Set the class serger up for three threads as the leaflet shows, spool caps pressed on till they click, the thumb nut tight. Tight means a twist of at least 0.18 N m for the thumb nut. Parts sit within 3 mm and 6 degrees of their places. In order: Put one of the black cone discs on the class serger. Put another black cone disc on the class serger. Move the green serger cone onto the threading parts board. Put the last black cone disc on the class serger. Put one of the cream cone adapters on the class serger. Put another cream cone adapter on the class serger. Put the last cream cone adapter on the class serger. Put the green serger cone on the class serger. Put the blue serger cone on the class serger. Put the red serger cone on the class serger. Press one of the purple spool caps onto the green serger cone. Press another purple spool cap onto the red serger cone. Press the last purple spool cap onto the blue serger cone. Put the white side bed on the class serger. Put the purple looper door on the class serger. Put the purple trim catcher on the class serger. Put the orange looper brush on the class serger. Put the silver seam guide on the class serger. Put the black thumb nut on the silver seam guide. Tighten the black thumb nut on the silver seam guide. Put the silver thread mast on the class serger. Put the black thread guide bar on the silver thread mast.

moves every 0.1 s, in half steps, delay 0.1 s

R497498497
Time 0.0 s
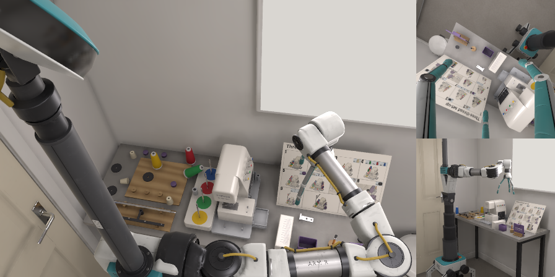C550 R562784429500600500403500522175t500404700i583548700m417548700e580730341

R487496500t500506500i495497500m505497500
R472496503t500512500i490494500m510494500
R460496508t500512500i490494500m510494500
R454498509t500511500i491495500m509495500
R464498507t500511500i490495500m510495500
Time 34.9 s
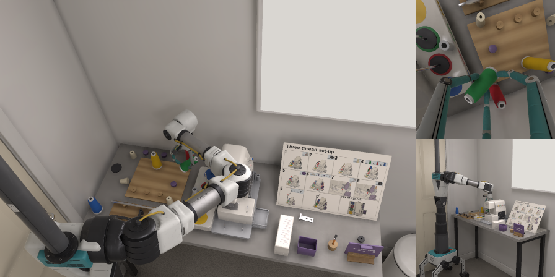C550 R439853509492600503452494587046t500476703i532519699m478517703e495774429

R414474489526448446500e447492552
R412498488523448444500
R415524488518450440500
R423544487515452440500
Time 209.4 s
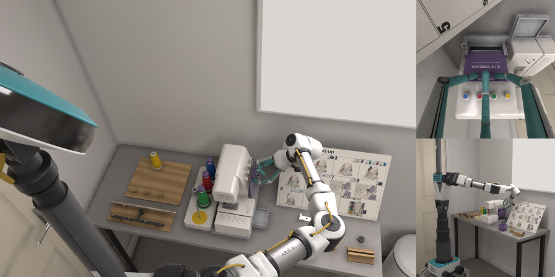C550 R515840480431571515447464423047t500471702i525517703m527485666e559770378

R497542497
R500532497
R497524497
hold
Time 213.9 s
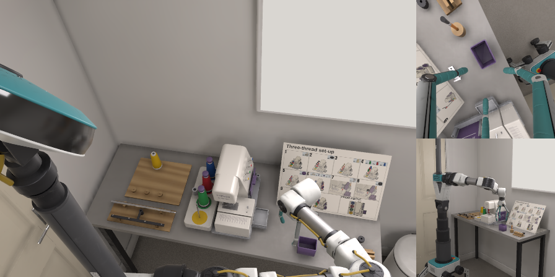C550 R553855418497600502404498470099t500444700i548528700m452528699e575753332

R537520442
R518524468
R506518487
hold
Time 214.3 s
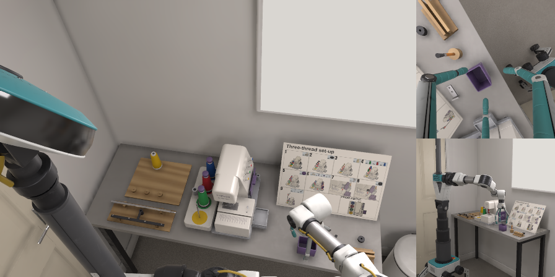C550 R561859407500600501404500472099t500444700i548528700m452528699e575748323

hold
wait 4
R497498500
hold
R497498500
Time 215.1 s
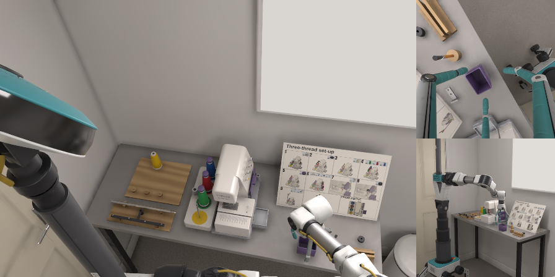C550 R562860406500600501404500472099t500444700i548528700m452528699e575748323

hold
hold
R497512497
R497526497497502500500
R497538497
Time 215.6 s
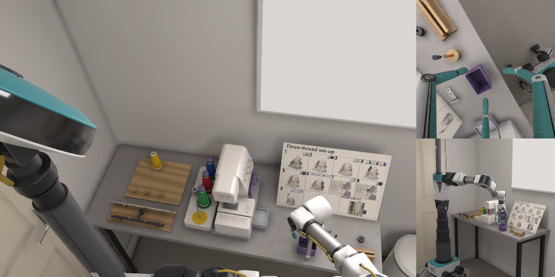C550 R562861407500600501404500472099t500444700i548528700m452528699e575748324

R497536500
R497526497
hold
hold
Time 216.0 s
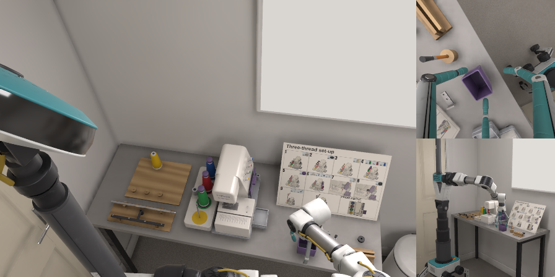C550 R561867406500600499404499473099t500444700i548528700m452528699e575751327

hold
hold
Rt500519500m516490500
hold
Rt500518500m516491500
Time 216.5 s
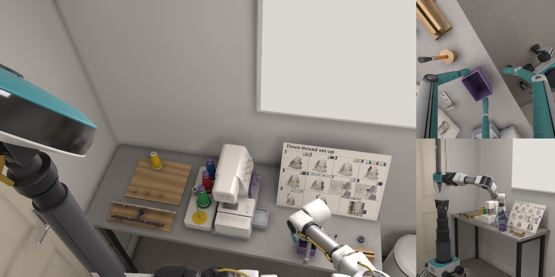C550 R561867406500600499404500473086t500454700i548528700m459524700e575751327

Rt500519498m515488499
Rt500520497m515486498
Rt500517497m514483498
hold
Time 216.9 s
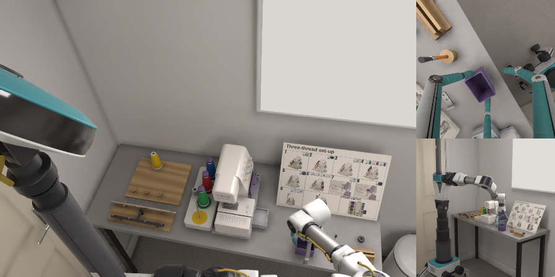C550 R561867406500600499404500473083t500461700i548528700m461530701e575751327

Rt500514498m514481498
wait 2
R497476500500494500500
R495452503502484501500
R483428517503468503500
R470420530505450504500
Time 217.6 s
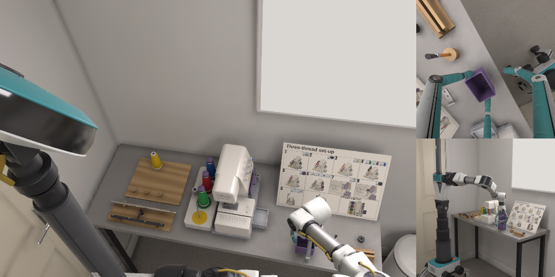C550 R561863407499600500405499469083t500461700i548528700m461529701e575750326

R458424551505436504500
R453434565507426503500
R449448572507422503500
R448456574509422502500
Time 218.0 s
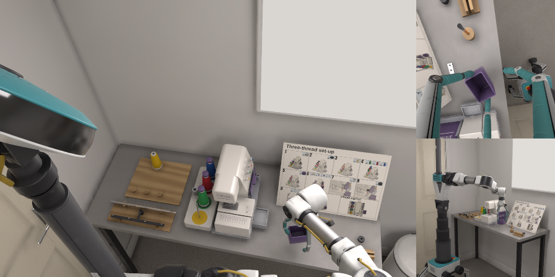C550 R555851416497600502422499437083t500461700i548528700m461529701e575750327

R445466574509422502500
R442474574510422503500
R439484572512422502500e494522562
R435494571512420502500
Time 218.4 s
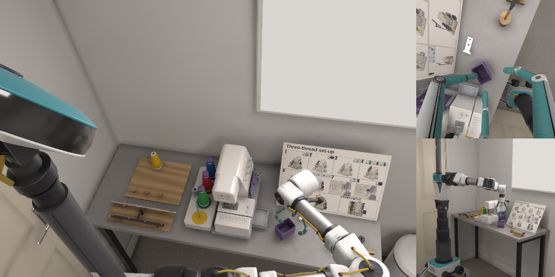C550 R546846428493600505458502409062t500473698i548528700m473513699e575754336

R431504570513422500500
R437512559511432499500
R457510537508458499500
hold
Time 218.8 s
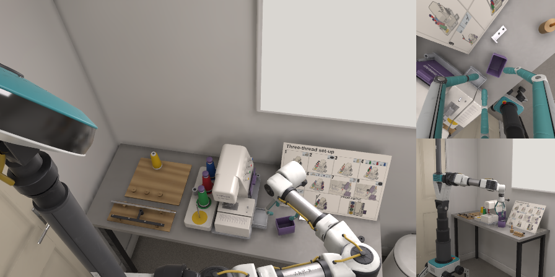C550 R535847440490599508499508400059t500474698i548528700m475511699e573758347

hold
hold
R498480499t500489502i486492500m493508501
R500462497500502500500t500483502i489493500m488510501
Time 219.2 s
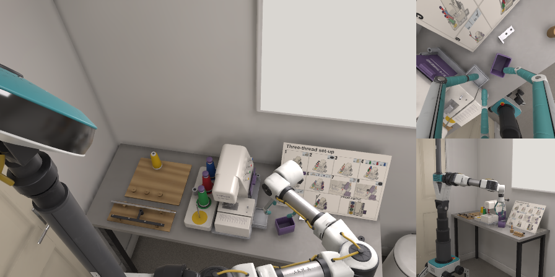C550 R534848441490599509503509400060t500474698i548528700m475511699e572759349

R505448494498508499500t500481501i497498500m485511501
R513448484496518499500t500483500i508505500m485509500
R528454471494534498500t500487500i510506500m488508500
R541466459491548498500
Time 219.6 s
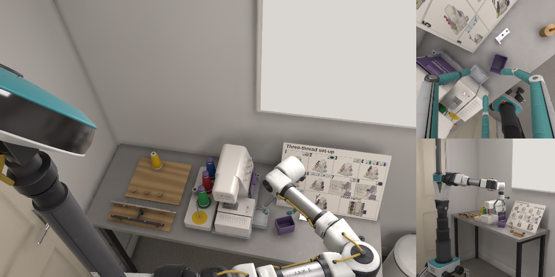C550 R536841440491599508497508400088t500449700i544525700m457525700e573758348

R546494453490560497500m497502500
R545524454488566496500
R532554467488570496500
R520570478489570494500
